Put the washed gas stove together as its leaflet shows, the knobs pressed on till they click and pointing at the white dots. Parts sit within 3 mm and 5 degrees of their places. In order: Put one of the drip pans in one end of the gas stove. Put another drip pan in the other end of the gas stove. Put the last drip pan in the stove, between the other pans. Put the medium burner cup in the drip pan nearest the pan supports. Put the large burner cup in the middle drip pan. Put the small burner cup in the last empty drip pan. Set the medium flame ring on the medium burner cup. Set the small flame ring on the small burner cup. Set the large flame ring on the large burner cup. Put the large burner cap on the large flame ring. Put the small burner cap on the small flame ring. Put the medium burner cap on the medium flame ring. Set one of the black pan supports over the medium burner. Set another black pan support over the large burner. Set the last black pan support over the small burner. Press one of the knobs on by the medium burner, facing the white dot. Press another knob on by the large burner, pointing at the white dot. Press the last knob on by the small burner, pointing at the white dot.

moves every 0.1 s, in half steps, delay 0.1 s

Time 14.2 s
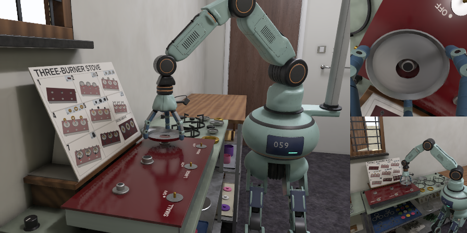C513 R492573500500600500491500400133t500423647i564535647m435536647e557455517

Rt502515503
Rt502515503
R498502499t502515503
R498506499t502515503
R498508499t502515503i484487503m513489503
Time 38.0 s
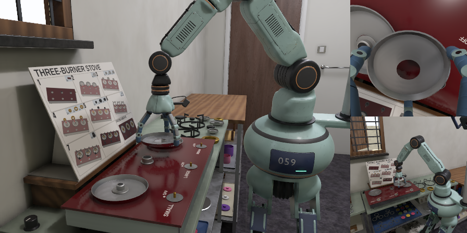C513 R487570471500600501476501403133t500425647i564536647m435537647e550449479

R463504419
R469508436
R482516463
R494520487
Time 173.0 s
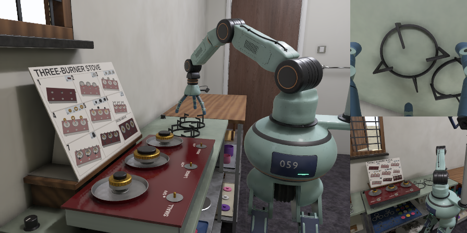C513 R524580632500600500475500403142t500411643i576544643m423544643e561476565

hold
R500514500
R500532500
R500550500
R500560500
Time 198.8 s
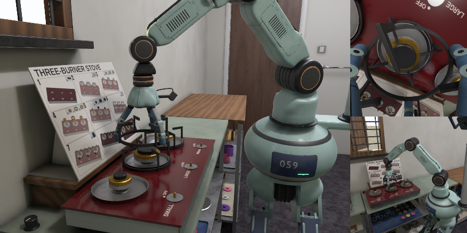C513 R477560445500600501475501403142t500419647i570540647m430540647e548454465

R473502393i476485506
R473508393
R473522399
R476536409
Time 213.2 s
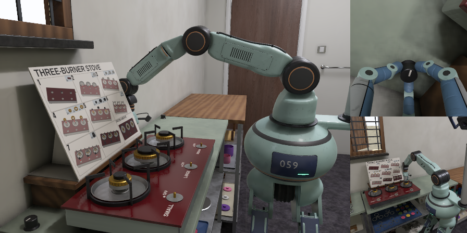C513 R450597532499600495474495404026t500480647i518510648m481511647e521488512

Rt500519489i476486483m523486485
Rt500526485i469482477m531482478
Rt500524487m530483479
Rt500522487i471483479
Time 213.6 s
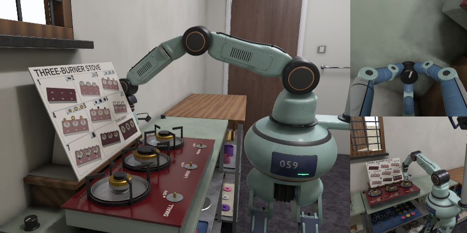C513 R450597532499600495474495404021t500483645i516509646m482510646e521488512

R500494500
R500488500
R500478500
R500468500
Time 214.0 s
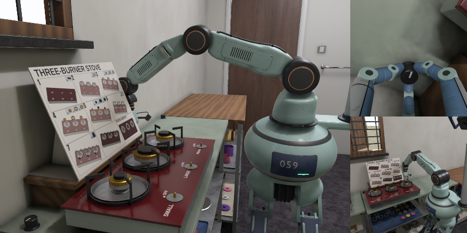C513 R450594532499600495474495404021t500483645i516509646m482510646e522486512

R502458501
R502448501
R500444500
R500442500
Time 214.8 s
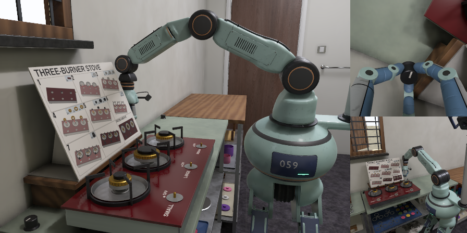C513 R451571531498600495471495404021t500483645i516509646m482510646e528472510

R528456483501524498500
R536462480501532498500
R544470476500542496500
R546478475500550496500
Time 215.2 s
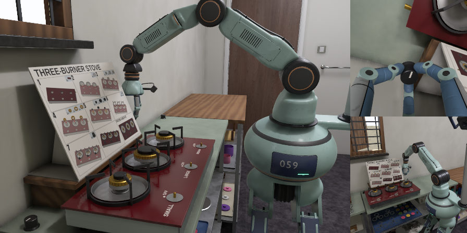C513 R458563528498600496454496411021t500483645i515509646m482510646e533464507

R549484474501558496500
R552488471501564496500
R552492471501568496500
R552496471501574496500
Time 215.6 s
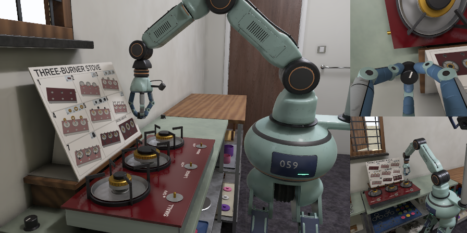C513 R470560521499600498416498447021t500483645i515509646m482510646e542452501

R550498470501576496500
R550500470501580498500t500521488m531484478
R552500471503582499500
R552500471503584499500
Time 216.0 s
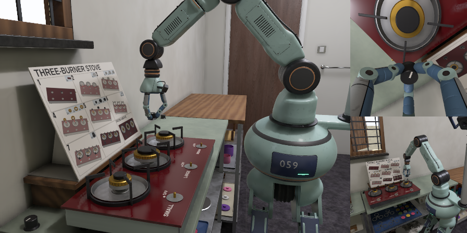C513 R480560516499600500400499496021t500483645i516509646m483511646e548447498

R552500471503584499500i470485479
R552500471503584499500
R552500471503586499500
R551500473502586501500
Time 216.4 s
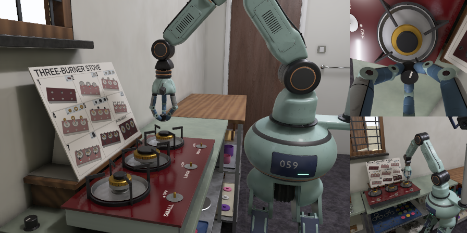C513 R493560509501600503422499563021t500483645i516509646m483511645e557440492

R550500470502582501500
R550500470504580501500
R552502471504578501500
R552504471504574501500
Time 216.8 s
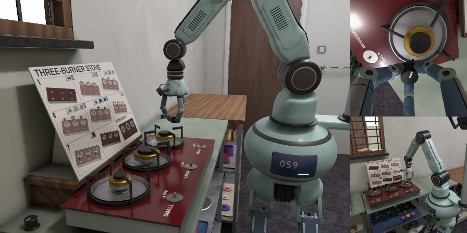C513 R503560503501600505465496594021t500483645i516509646m483511645e562436489

R552506471504570501500
R552508471503566503500
R552512471501560503500t500521489i469485478
R549514474501554503500
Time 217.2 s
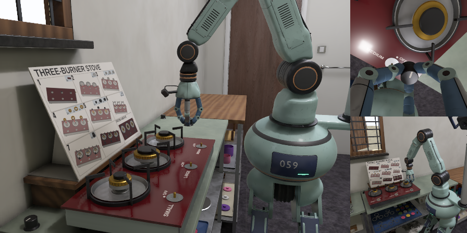C513 R514561497502600507516493599021t500483645i516509646m483511645e569433485

R544520476502544501500
R537526478502534501500
R526532484502522501500
R516532491500512500500
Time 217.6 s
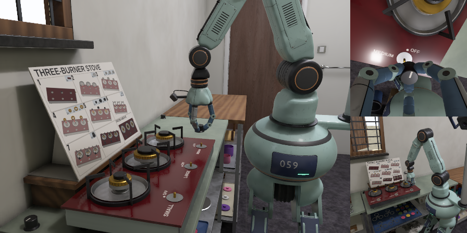C513 R524567492503600508546492588021t500483645i516509646m483511645e572433482

R509530495500506500500
R503524499
R500518500
R500512500
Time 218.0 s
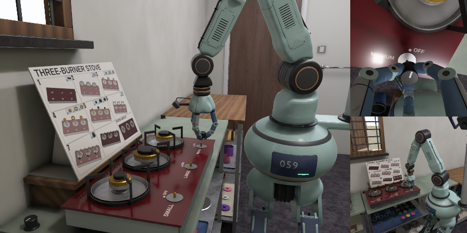C513 R525572492503600508548492587021t500483645i516509646m483511645e567435482

hold
Ri469486478
hold
hold
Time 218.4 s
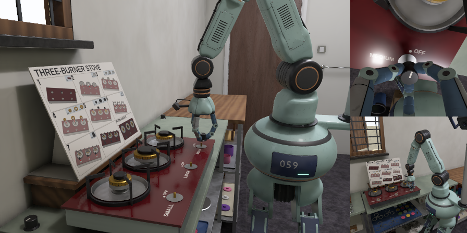C513 R525573492503600508548492587021t500483645i516510646m483511645e567435482

R500502500499500502500t500522487i467484475m533482475
R500506500499498504500t500523487i466484475m534482475
R500508500498496506500
R498508499498496506500
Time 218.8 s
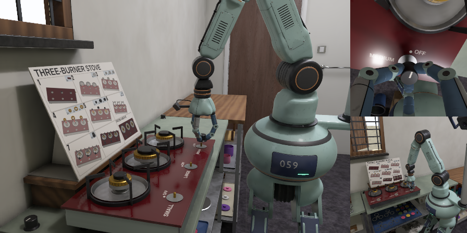C513 R525574492500600507547494588021t500484645i515510646m483510645e566435482

R498508499499498504500
R500510500
R500510500
R500510500
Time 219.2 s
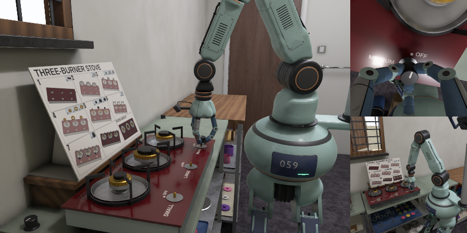C513 R525576491499600506547495588021t500484645i515510646m483510645e565436482

R500512500
R500512500
R500510500
R500510500
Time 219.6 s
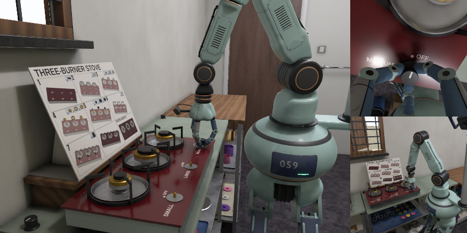C513 R525579491499600506547495588021t500484645i515510646m483510645e563437482

R500510500
R500514500
R500518500
R500520500t500524485i468481475m532481477
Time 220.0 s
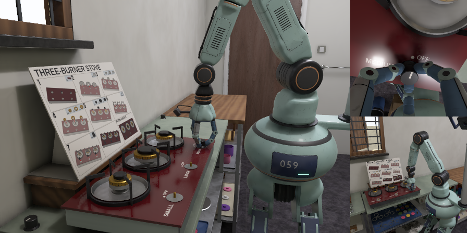C513 R525579491499600506546495588021t500484645i515510646m483511645e562438481

R500524500
hold
R498500499
R500500500
hold
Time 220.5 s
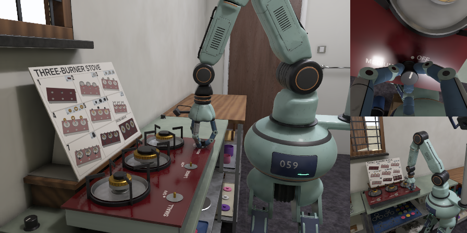C513 R525579491499600506546495588020t500484645i515509645m482510645e562438481

hold
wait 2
R502502501499500502500
R502500501
hold
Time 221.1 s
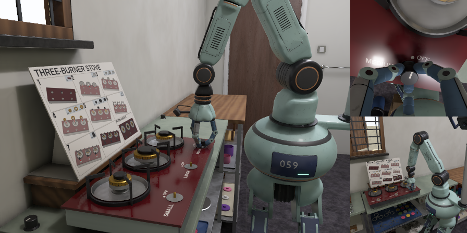C513 R525579491499600506546495588020t500484645i515509645m482510645e562438482

R501498498
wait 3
Rt500513494i482489490m518490491
Rt500499500i499500500m501500500
R502500501t500498500i502501500m498501500
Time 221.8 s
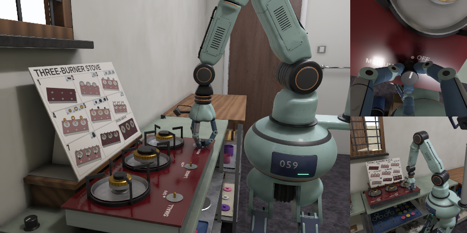C513 R525579491498600506546495588022t500483645i516510646m482511645e562438482

Rt500496500i503502500m497502500
Rt500493500i506504499m494503500
Rt500491501i507504500m494504501
Rt500493501m497502501
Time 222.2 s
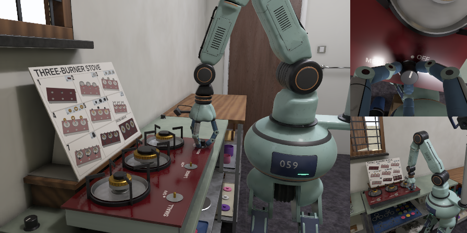C513 R525579491498600506546495588032t500477645i520512646m478513646e562438482

Rt500497501i503501501
hold
hold
R500484500
R497464501
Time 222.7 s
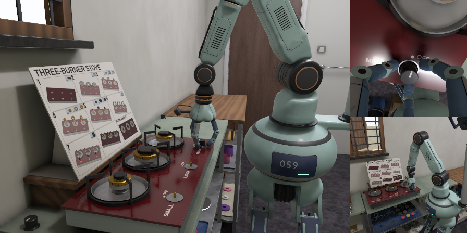C513 R525579491498600506546496588040t500472647i525514647m476514646e562438482

R491444512
R483434528
R467442551
R451456571
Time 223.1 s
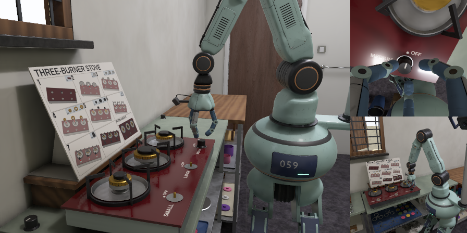C513 R522567495498600506546496588040t500472647i525514647m476514646e572432485

R441474584
R440488588
R438496587
R440500586
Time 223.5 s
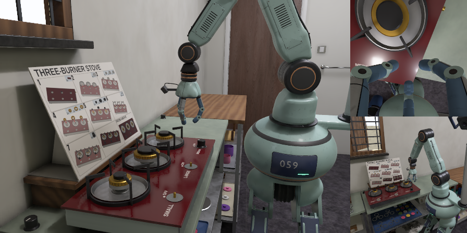C513 R511562511498600505547496588040t500472647i525514647m476514646e567434491

R449508575
R460516557
R477522532
R492524510
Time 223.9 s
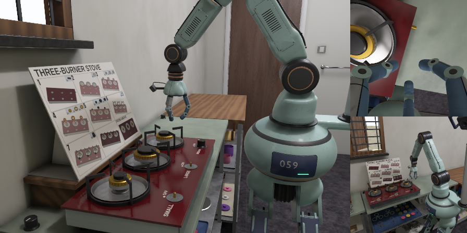C513 R500563527499600505546496588040t500472647i525514647m476514646e558439500

R500516500
hold
R501500498
hold
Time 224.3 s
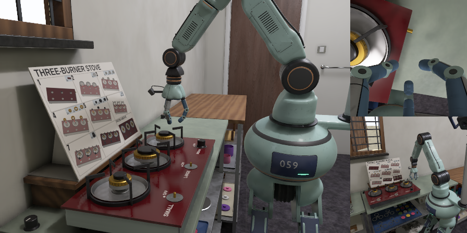C513 R499567528498600506546496588040t500472647i525514647m476514646e555441501

hold
B495500500
B487500500
B478500500
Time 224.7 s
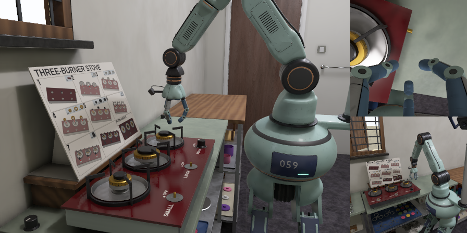C513 R499567529498600506546495588040t500472647i525514647m476514646e555441501

B469500500
B460501499
B452501499
B447501499
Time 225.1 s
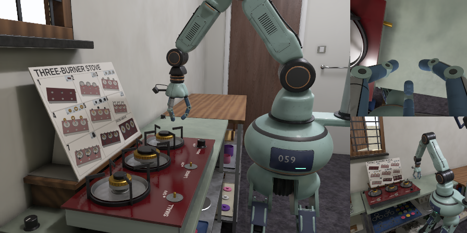C513 R504567546498600506547495588040t500472647i525514647m476514646e560441519

B442500500
B437500500
B433500499
B431501499
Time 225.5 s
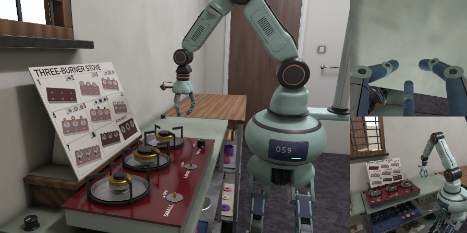C513 R509567569498600506547496588040t500472647i525514647m476514646e565441538

B431501499
B433501499
B433501499
B436501500
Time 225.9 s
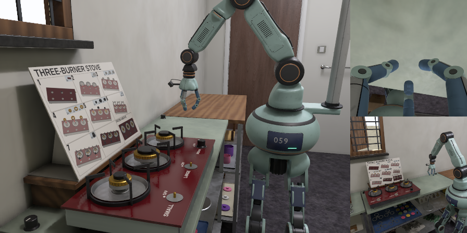C513 R518567602498600506547496588040t500472647i525514647m476514646e575441574

B440500500
B446500499
B453500499
B459501500
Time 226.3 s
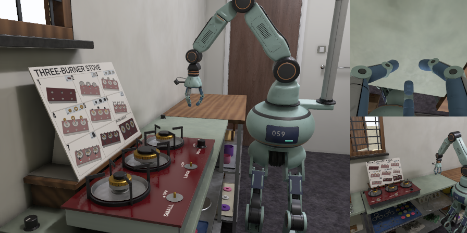C513 R524567624498600506547496588040t500472647i525514647m476514646e579441593

B467501500
B475500500
B484500500
hold
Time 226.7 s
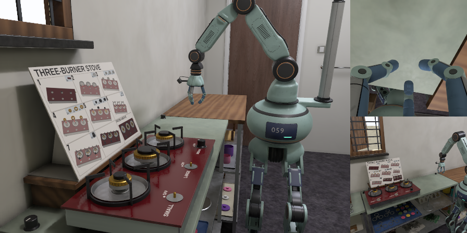C513 R528567637498600506547496588040t500472647i525514647m476514646e583441608

hold
hold
hold
hold
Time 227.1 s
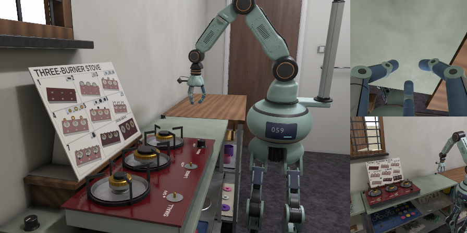C513 R528567637498600506547496588040t500472647i525514647m476514646e584441609

hold
hold
hold
R500490500
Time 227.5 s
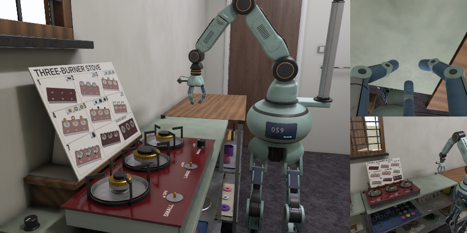C513 R528567637498600506547496588040t500472647i525514647m476514646e584441609

R499480502500498500500
R487480510500492500500
R472488523501480498500
R456504536501464498500
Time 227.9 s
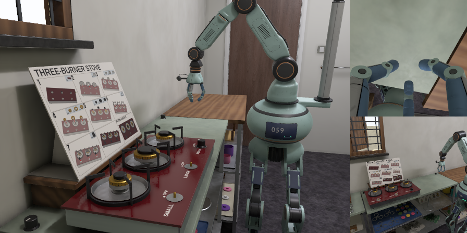C513 R526563639498600506543496590040t500472647i525514647m476514646e585440609

R443516546501448498500
R437526551501434496500
R437530551501426496500
R437532551501420498500
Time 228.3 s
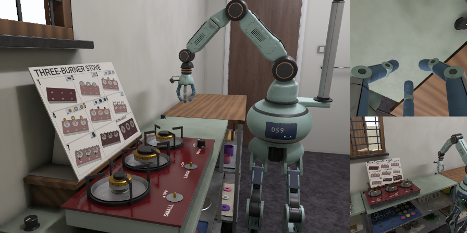C513 R511568650499600505494495600040t500472647i525514647m476514646e574450618

R437532551501416498500
R437534551503414499500
R437534551503414499500
R437534551503418499500
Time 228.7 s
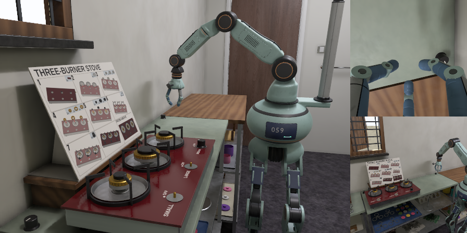C513 R498575661498600504436495577040t500472647i525514647m476514646e564464626

R437534551503424499500
R440534549503432499500
R443532546502442501500
R453528537502458501500
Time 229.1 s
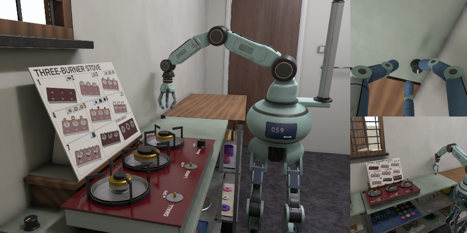C513 R486582670498600504408496539040t500472647i525514647m476514646e558477632

R466526527502474501500
R482522514501488503500
R493518506501496503500
R499510502
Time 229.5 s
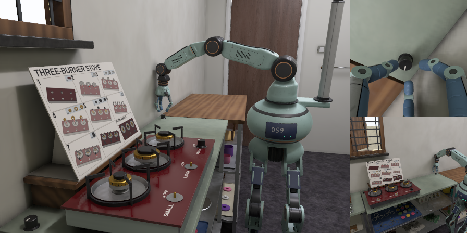C513 R480587675496600504403496523040t500472647i525514647m476514646e554491637

hold
R499500497500500500500
hold
R500500500
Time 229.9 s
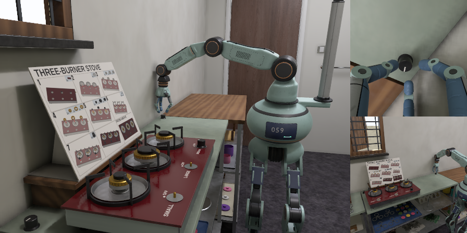C513 R479588675496600504403496523040t500472647i525514647m476514646e553491637

R501502503
R504510506
R506522507
R506532507
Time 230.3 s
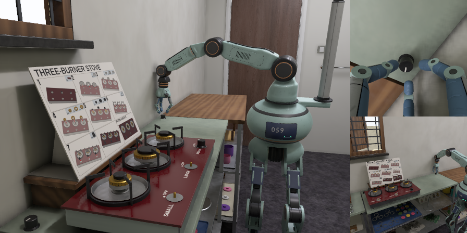C513 R480590676496600504403495523040t500472647i525514647m476514646e553492637

R506538507t500505500i495497500m504497500
R503530503
R499520502t500505500i495497500
R500510500t500505500i495497500m504498500
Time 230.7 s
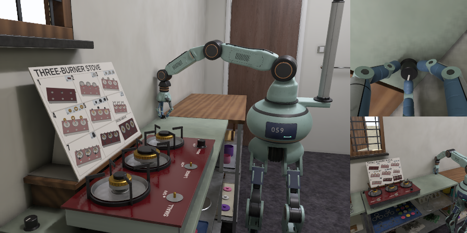C513 R481596677496600504403496523032t500476647i521512647m479512646e553495638

Rt500505500i495497500m504498500
Rt500505500i495497500m504498500
R500500500t500501500i498499499m501499500
Rt500510495i486492492m513493493
Rt500519490i475486484m524486485
